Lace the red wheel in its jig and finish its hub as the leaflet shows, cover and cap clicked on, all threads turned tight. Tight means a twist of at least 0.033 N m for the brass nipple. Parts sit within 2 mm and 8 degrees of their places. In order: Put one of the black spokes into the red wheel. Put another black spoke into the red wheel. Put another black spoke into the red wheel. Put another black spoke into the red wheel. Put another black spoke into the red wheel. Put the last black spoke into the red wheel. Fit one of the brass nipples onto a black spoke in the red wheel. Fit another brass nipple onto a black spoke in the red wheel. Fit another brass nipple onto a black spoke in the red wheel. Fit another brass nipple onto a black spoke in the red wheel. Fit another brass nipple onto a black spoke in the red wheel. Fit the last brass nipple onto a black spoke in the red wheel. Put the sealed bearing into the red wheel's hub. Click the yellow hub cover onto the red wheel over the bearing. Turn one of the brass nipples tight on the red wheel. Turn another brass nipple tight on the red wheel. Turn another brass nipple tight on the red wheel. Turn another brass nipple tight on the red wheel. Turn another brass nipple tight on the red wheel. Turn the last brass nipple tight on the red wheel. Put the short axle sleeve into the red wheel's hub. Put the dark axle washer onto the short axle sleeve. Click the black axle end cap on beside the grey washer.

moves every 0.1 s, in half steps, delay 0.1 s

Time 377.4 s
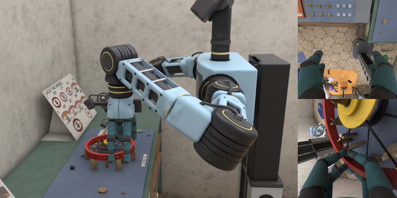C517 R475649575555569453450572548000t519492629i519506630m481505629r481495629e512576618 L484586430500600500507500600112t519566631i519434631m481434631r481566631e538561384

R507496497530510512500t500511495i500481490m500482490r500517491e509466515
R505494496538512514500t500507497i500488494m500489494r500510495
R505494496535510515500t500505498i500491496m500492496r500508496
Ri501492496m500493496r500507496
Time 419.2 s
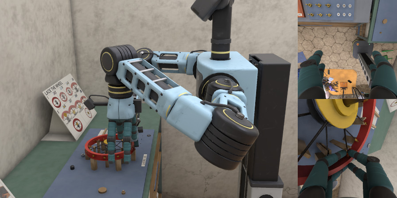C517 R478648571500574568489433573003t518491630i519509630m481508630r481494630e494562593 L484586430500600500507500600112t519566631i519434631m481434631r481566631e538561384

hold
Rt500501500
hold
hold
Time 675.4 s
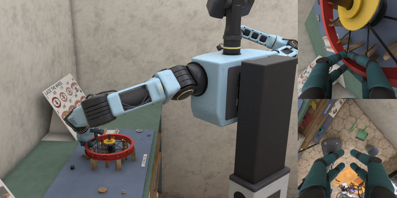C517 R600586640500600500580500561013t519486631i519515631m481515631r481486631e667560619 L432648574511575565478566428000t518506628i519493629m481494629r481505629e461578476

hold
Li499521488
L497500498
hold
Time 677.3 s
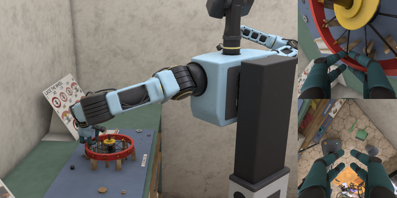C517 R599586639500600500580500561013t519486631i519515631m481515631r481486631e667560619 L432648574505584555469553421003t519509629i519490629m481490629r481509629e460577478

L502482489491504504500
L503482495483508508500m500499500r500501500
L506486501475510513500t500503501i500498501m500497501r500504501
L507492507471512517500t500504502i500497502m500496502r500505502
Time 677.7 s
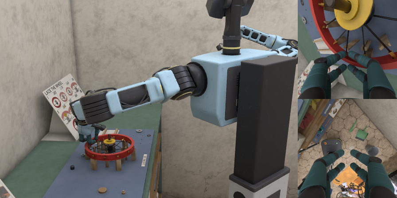C517 R599586639500600500580500561013t519486631i519515631m481515631r481486631e667560619 L432645573504586551466549420003t519509629i519490629m481491629r481508629e460576478

L506494509467512519500t500504502i500496502m500496502r500505502
L506494509467514519500t500503501i500497501
L506494509466514521500m500498501
L506496509466514524500
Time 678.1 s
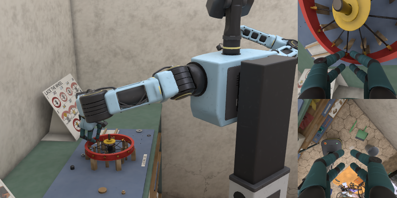C517 R599586640500600500580500561013t519486631i519515631m481515631r481486631e667560619 L433645574497595532454527415011t519513631i519486631m481487631r481513631e458578486

L508496510468512525500t500501500m500499500r500501500
L508496510468512525500
L508496510470512526500
L506496509470514526500
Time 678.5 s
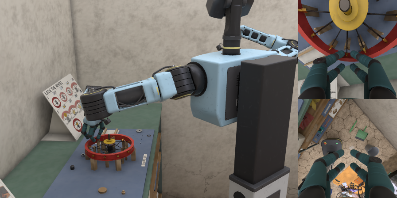C517 R599586639500600500580500561013t519486631i519515631m481515631r481486631e667560619 L434644575486598516446506416012t519514631i519486631m481486631r481514631e457579492

L507496507473512525500
L507496504481508519500
hold
hold
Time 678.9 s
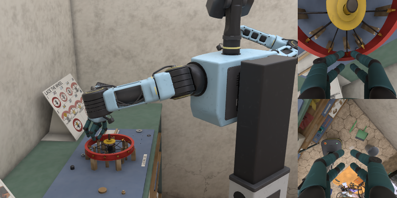C517 R599586640500600500580500561013t519486631i519515631m481515631r481486631e668560619 L435644576473596502441485421013t519515631i519486631m481486631r481514631e457580499

hold
hold
hold
hold
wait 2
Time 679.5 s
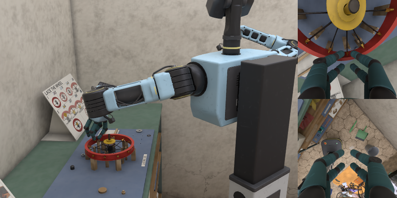C517 R599586640500600500580500561013t519486631i519515631m481515631r481486631e668560619 L435644576471596501441483421013t519515631i519486631m481486631r481514631e457580500

L502504501491504504500
L501508506480508509500
L504514509464514520500
L505518510452518529500i500501500r500499500
L505518510443522535500t500497499i500505498m500505498r500495498
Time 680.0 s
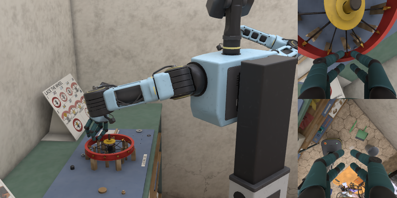C517 R599586639500600500580500561013t519486631i519515631m481515631r481486631e667560619 L435646577465593490438469428013t519515631i519486631m481486631r481514631e458582509

L505516508442522537500t500501500i500501500m500500501r500499500
L504512505450518530500t500497500i500504499m500504499r500495499
L502508504463514522500t500498499i500503499m500503499r500497499
L499504502480508513500t500497499
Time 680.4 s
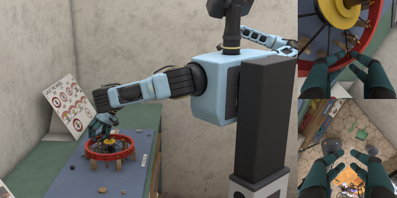C517 R600587640500600500580500561013t519486631i519515631m481515631r481486631e668560619 L435648578447579470440440448009t519514631i519488630m481487631r481512630e461584521

Lt500499500i500501500m500501500r500499500
L498502499t500499500i500502500m500502500r500498500
L497502498499500502500
Lm500502500
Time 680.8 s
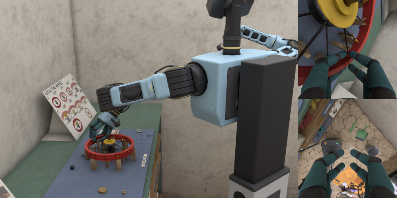C517 R600586640500600500580500561013t519486631i519515631m481515631r481486631e668560619 L435648579442573465442432456004t519511630i519491630m481490630r481509630e463585525

Lt500499500m500502500r500498500
Li500502500
hold
L499500497t500498499i500502499m500502499
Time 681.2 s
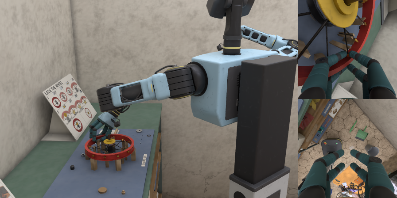C517 R600586640500600500580500561013t519486631i519515631m481515631r481486631e668560619 L435648579442573464442432456003t519511630i519492630m481492630r481507630e463585525

Lt500498500i500503499r500498499
hold
Lt500495498i500508496m500507497r500493496
Lt500489495i500517491m500515492r500485492
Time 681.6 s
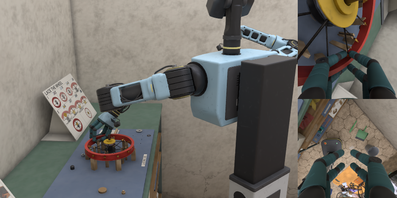C517 R600586640500600500580500561013t519486631i519515631m481515631r481486631e668560619 L435648579442573464442432456002t519510630i519492630m481493630r481507630e463585525

Lt500488494i500519490m500517491r500483491
L499500497t500494498i500511496m500509496r500491496
L499498497507498497500t500496498i500508497m500506497r500494497
L497498493518494490500
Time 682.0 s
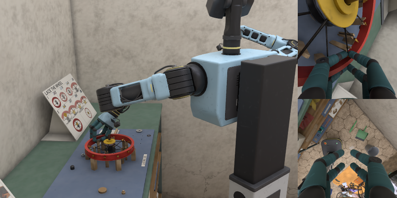C517 R600586640500600500580500561013t519486631i519515631m481515631r481486631e668560619 L435649579441573464442432456000t519509630i519493629m481494629r481505629e463585525

L494496491533488481500m500507497
L493494489548484471500r500493497e473480427
L491492488559480466500t500493498i500510495m500510496r500491496e473482410
L491492485564476462500t500491496i500513493m500512494r500488494e478484399
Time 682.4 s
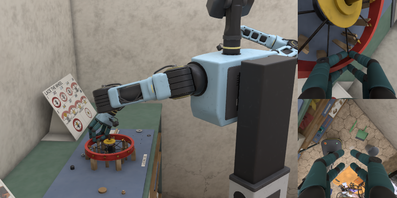C517 R600587640500600500580500561013t519486631i519515631m481515631r481486631e668560619 L434648578453585477439449439000t519510630i519493630m481494629r481506629e459582514

L491494485566474458500t500490496i500515492m500514493r500486493
L489496484566474458500t500489495i500517490m500516491r500483491
L491498485567476457500t500487494i500520488m500518489r500481489
L492500483565476456500m500519489r500481489
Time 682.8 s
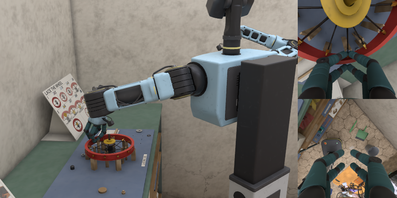C517 R600586640500600500580500561013t519486631i519515631m481515631r481486631e668560619 L433648577474596502441486421000t519509629i519494629m481494629r481505629e457581501

L492502483565476456500
L492504483563476455500
L493506484563474455500
L493506484562474454500
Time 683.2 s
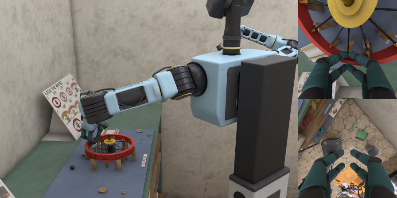C517 R599586639500600500580500561013t519486631i519515631m481515631r481486631e667560619 L433648576499591541458536417000t519508629i519493629m481495629r481505629e459579482

L492508486557478458500
L493508489548482464500
L494506491534486476500
hold
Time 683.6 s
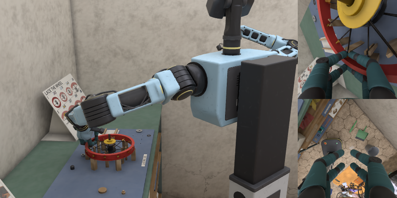C517 R600586639500600500580500561013t519486631i519515631m481515631r481486631e667560619 L432648574513573567480568430000t519508629i519493629m481495629r481505629e462580476

L499502497502498501500
L502500501485506512500
L502498504476510520500
L502496504468512525500t500490495i500518490m500516491r500484491
